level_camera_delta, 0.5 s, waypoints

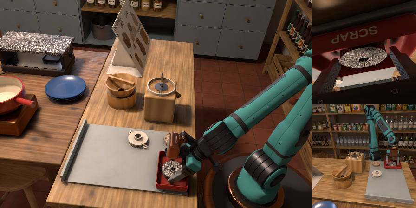R 104 824 631, -59 80 5, -9 0 -100, 88. Camera 860, 3 64 77, 100 -5 0

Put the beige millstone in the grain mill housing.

R501435511500496500500
